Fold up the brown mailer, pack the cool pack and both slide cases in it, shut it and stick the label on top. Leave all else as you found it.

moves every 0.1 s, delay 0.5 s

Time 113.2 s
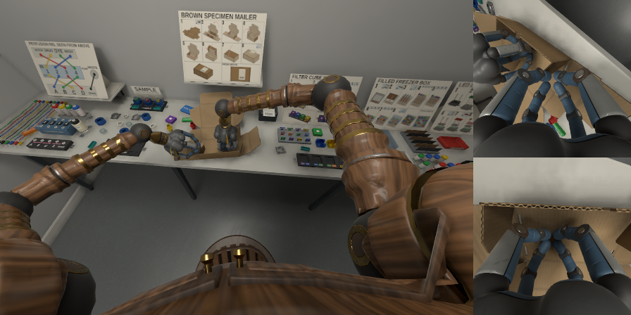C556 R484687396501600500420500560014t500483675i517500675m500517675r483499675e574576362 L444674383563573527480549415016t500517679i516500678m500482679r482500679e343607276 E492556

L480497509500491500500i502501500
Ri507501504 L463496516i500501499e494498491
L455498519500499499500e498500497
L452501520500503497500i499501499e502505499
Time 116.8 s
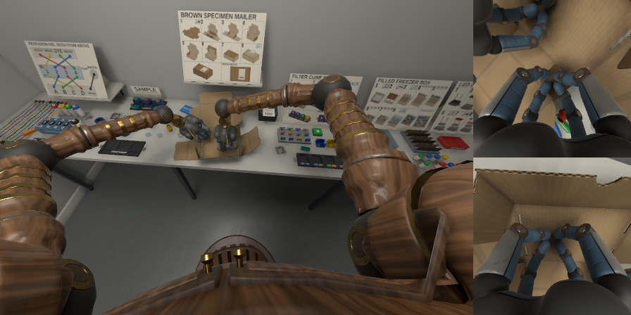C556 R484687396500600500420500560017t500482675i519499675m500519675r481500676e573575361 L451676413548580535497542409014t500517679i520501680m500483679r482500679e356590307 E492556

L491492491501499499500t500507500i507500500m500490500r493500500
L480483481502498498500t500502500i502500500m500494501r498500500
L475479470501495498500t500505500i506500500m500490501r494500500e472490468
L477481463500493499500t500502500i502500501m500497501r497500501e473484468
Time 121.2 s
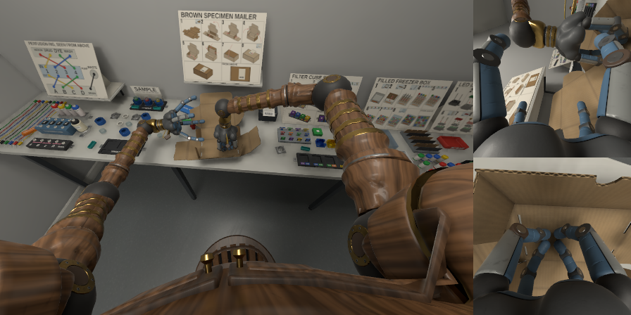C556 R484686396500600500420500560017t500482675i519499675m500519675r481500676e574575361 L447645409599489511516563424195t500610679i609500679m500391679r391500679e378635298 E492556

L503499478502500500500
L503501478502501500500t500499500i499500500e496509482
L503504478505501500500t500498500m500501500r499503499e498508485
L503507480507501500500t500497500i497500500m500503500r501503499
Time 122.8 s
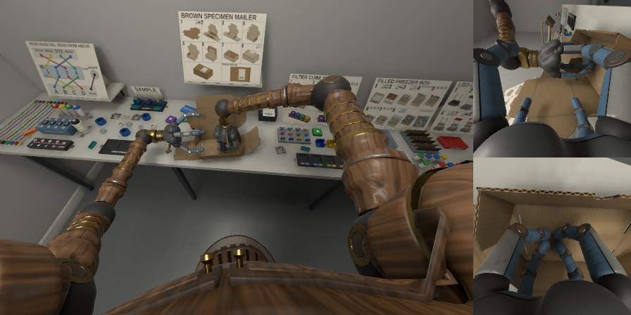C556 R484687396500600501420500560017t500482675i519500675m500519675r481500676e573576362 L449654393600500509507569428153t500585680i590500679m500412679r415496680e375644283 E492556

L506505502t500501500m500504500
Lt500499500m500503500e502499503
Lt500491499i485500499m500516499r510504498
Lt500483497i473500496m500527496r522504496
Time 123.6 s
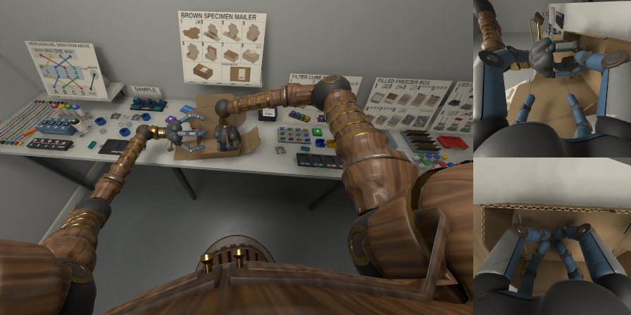C556 R484687396500600500420500560017t500482675i519499675m500519675r481500676e573576362 L451656395599511509499570429125t500572679i573500679m500427679r432496679e373641285 E492556

Lt500507501i510500501m500490501r488501501
L502501500500500500500t500506501i508500501m500493501r490501501
Lt500505501i506500501m500494501r490502501
Lt500504500i504500500m500496500
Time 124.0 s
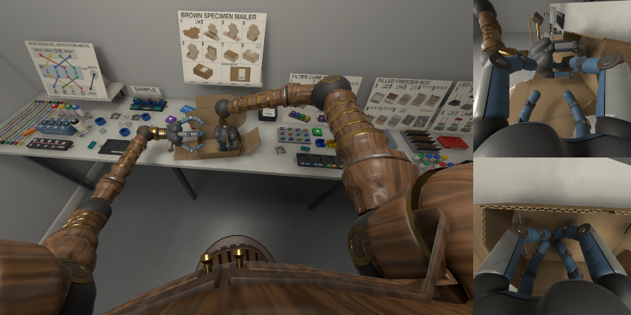C556 R484687396500600500420500560017t500482675i519499675m500519675r481500676e574575362 L451657395599510509500570429094t500560677i554500677m500446677r447499677e373641284 E492556

L501503499t500504500i503500500m500496500r492503500
R501502499500501500500 Li503500500r492503500
R499489501500503500500 Lt500504500m500498500
R499472503499506501500
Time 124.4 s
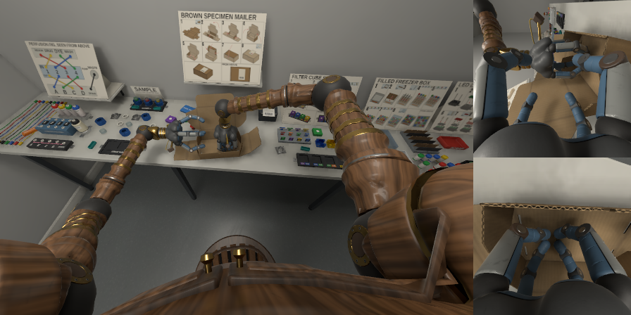C556 R484687396500600500420500560017t500482675i519499675m500519675r481500676e574576362 L451656395599510509499571429112t500566679i566500679m500434679r439497678e373641284 E492556

R503455502499509504500t500497501i503501501m500503501r498500501e515476499 L502503499m500499500
R508448500499511506500 Li501500500m500499500
R513452500499513506500t500499500
R516462501497514507500 Lm500499500r493503500
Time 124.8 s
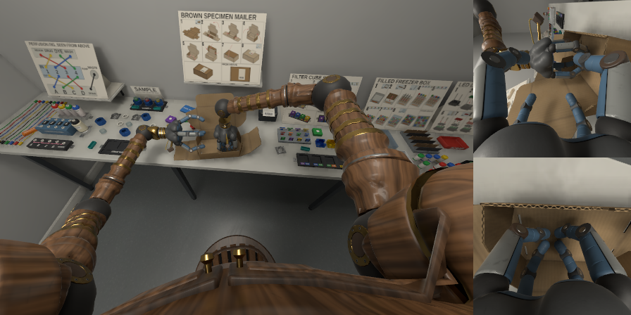C556 R484686396500600500421500561023t500479677i522499677m500522677r478500677e573575362 L451656395599511509499571429118t500568679i570500679m500430679r436497679e373641284 E492556

R519474502495514509500e534497491
R522484502494515510500e536503489
R524489501494516510500e537509486
R526490501494515511500t500501500i499500500e538513484
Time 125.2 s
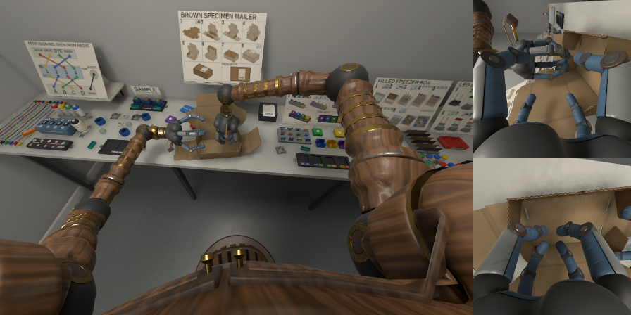C556 R485668397494600500430496572031t500475679i525500678m500525678r475500679e580567361 L451656394599511509499571430120t500569679i571500679m500430679r435497679e373641284 E492556

R528491501494515511500e538514482 Lr494504500
R530493501494515510500e537515480
R530495501494515510500e536517478
R530496501494515510500e535517476
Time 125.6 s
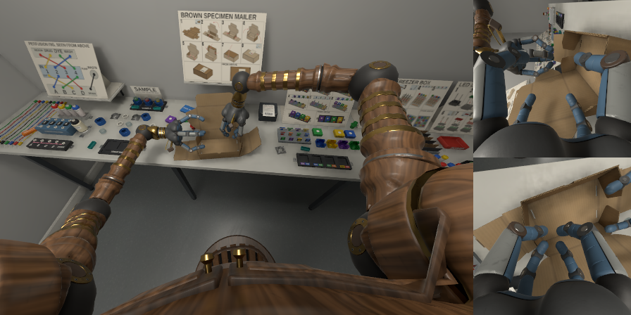C556 R492657397481598496449494586031t500475679i526500678m500525679r475500679e595563356 L451656394599511509499571429121t500569679i571500679m500429679r435496679e372641284 E492556

R529498500494516511500e534519474
R529499501493515510500e530521474
R530501501491514510500e525522476
R531504501489513510500m500499500r501500500
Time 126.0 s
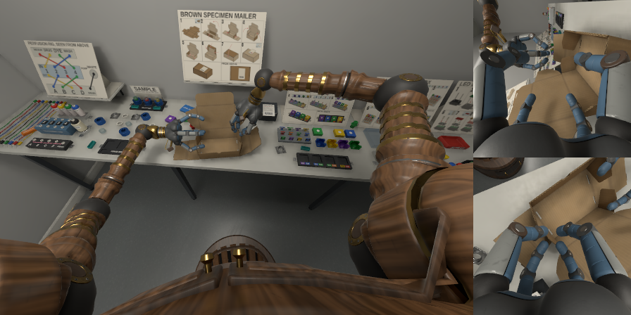C556 R504653398465594494471496596030t500476679i525500678m500525679r475500679e613568348 L451656394599511509499571430121t500570679i571500679m500429679r434496679e372641284 E492556

R533507501489512509500
R535508502489512509500
R535511501488512510500e513525478
R533513500488512510500
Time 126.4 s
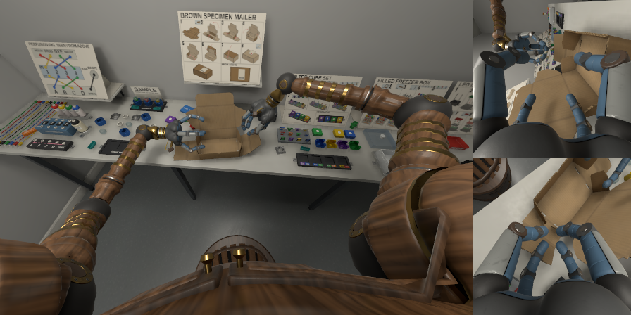C556 R516653399450586494494503600030t500476679i525500678m500525679r475500679e628576337 L451656394599511509499571430121t500570679i571500679m500429679r434496679e372641284 E492556

R529515500489512509500
R522516499488512509500
R514518498488511509500
R506521497488510509500i499500500
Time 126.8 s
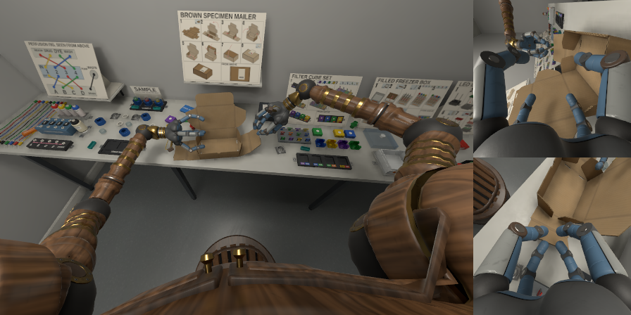C556 R530655400437577491511520597029t500476679i525500678m500525679r476500679e638586325 L451656395599511509499571430121t500570679i571500679m500429679r434496679e372641284 E492556

R499527494488509510500e492532491
R490531492488508510500e488533494
R477530493491506508500e484530499
R473523495495503505500
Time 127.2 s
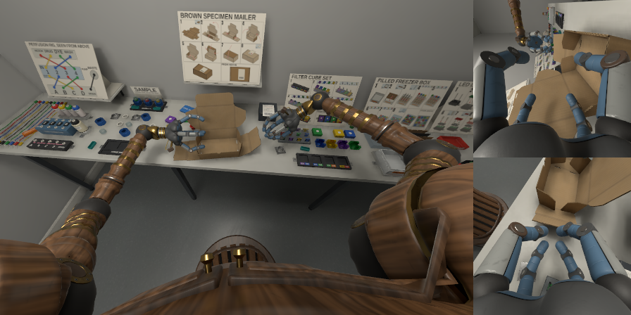C556 R542662400424565491524540588029t500476679i525500678m500524679r476500679e642597315 L451656395599511509499571430121t500570679i571500679m500429679r434496679e372641284 E492556

R483512497
R495502499500501500500
R500499499
hold
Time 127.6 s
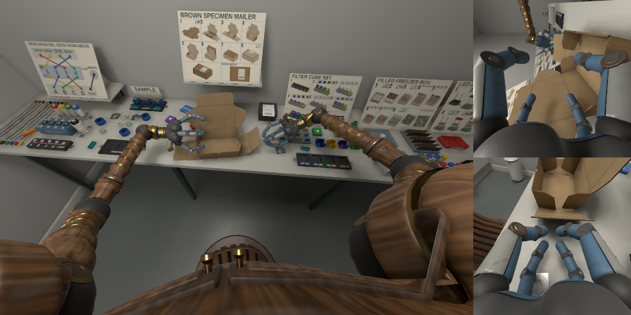C556 R539673398415551491527559576029t500476679i524500678m500524679r476500679e639611310 L451656395599511509499571430121t500570679i571500679m500429679r434496679e372641284 E492556

hold
hold
R500499499
hold
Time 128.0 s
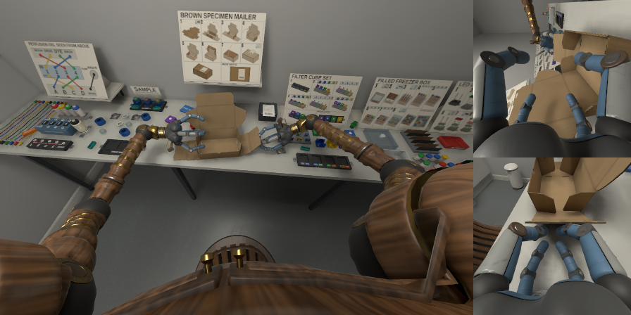C556 R534678397413548491527562574029t500476679i524500678m500524679r476500679e636617311 L451656395599511509499571430121t500570679i571500679m500429679r434496679e372641284 E492556

hold
R500499500
hold
R499499499
R491495498
R481490497
R476486497
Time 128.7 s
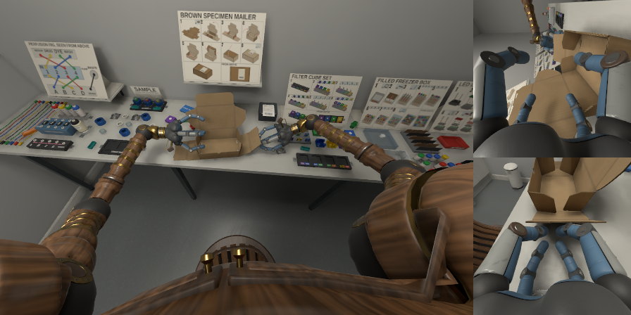C556 R534678397413548491527562574029t500476679i524500678m500524679r476500679e636617310 L451656395599511509499571430121t500570679i571500679m500429679r434496679e372641284 E492556

R475484497e497492510
R475485497
R475488496500500499500
R473490496500500496500
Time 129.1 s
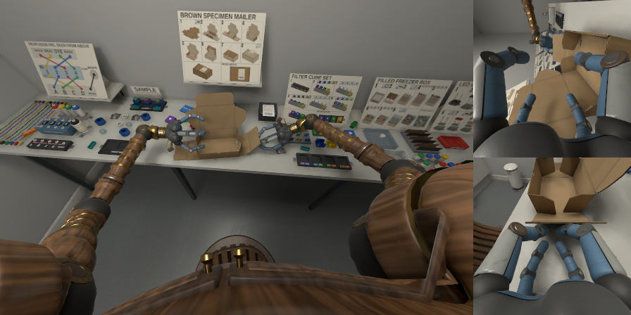C556 R531676397413548491527562574029t500476679i524500678m500524679r476500679e636617311 L451656395599511509499571430121t500570679i571500679m500429679r434496679e372641284 E492556

R472490497501500493500e495478522
R472491497501500491500
R473493496501500490500 Lt500492500i489500500m500511500r505504500
R481495497501500493500 L502506499499500500500t500483498i477500497m500524497r518504497
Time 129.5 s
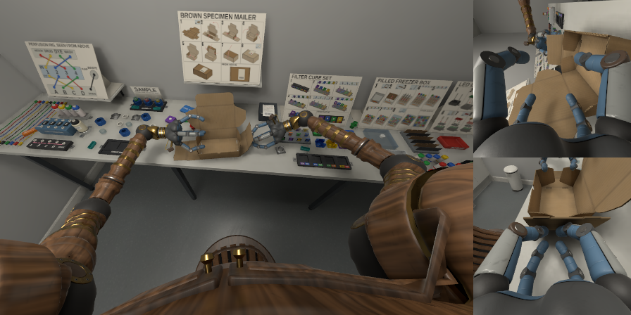C556 R521671396413549491527562574029t500476679i524500678m500524679r476500679e635614314 L451656395599511509499571430121t500570679i571500679m500429679r434496679e372641284 E492556

L503508499499500502500t500470494i459500490m500540490r538504490
R499499499 L503507499499500503500t500466489i453500482m500546482r545503482
L502505499499499504500t500474492i466500487m500533487r536502486
L501504498499499505500t500488498i486500497m500514497r512501497
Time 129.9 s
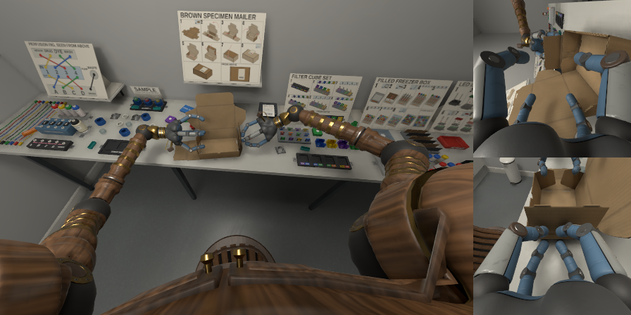C556 R509667395419558492534558574028t500476679i524500678m500524679r476500679e633606322 L451656395599511509499571430120t500569679i571500679m500429679r434496679e372641284 E492556

L501504498500500505500t500502503i505500506m500496506r493500507
L500505499500500505500t500508505i512500508m500489508r485500509
R500500499t500500501 L500507499499500505500t500514506i520500509m500481509r477501510
Lt500517507i523500509m500477509r472502511
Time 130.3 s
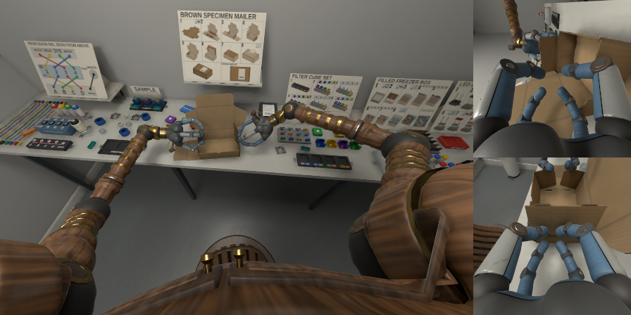C556 R506666394422562492536556575029t500476679i524500678m500524679r476500679e632600326 L452659394598515509496570429039t500533671i524500667m500475667r477499666e372640284 E492556

L501506500t500516505i519500506m500480506r472503509
Lt500514504m500488503r473505507
Rt500499500 Lt500511503i505500501r474506505
Lt500509502r474506504
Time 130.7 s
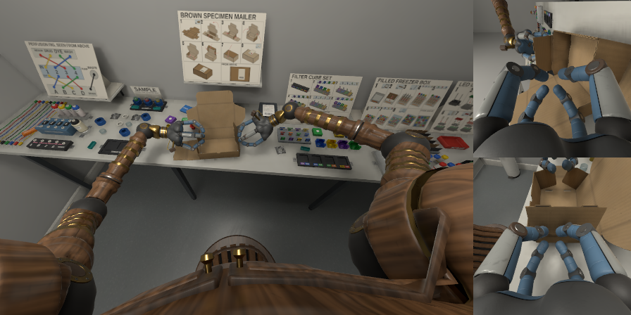C556 R506666394422562492536556575028t500476679i524500678m500524679r476500679e632600326 L452661395597524510491569428037t500531673i526500671m500475671r480497669e370639284 E492556

Rt500499500 Lt500508501r475507503
Lr475508503
R500501500 Lt500504501r475513503
Lt500502500r476514502
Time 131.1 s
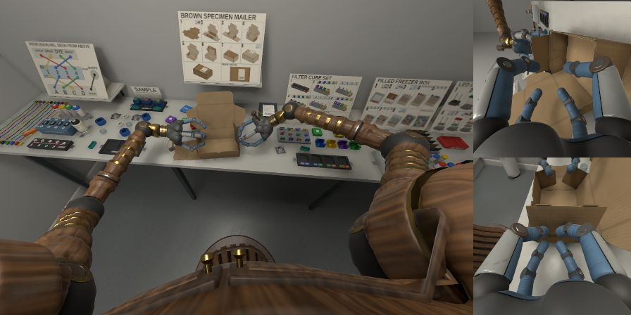C556 R506666395422562492536556575028t500477679i524500678m500524679r476500679e632601327 L452660395596527510488569429073t500546678i547500678m500453679r464495676e368637285 E492556

Rt500499500 Lt500501500r476515502
R499500500 Lr476516502
Lt500499500r476514502
L502510501497502494500t500505500i506500500m500494500r470514501
